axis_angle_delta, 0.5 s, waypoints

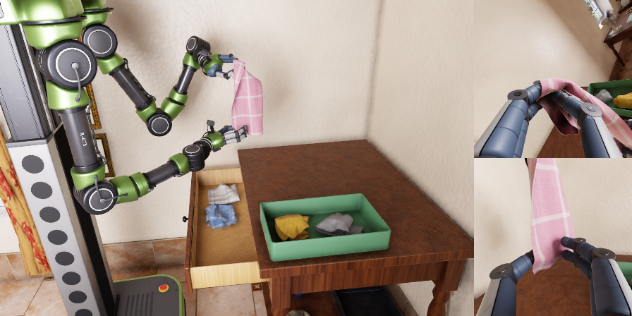R 560 76 1051, 95 27 18, 27 -96 0, 23, tips 0 -20 145, 12 20 146, -12 20 146. L 565 106 1275, 72 -70 0, -45 -46 -76, 0, tips 0 1 142, 12 -2 146, -12 -5 149. Base. Camera 369 -1182 1542, 12 89 -43, 99 -16 -5

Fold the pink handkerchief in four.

right position: -0.2 0.7 0.0; gripper: 0.9; thumb: 0.0 0.8 0.0; index: 0.0 -0.7 0.0; middle: 0.0 -0.7 0.0
left position: 0.0 0.0 0.0; rotation: 0.19 0.98 0.04 0.4; thumb: 0.0 -2.5 -1.7; index: 0.0 2.4 -1.5; middle: 0.0 3.0 -1.8
base: 0.0 0.0 0.0
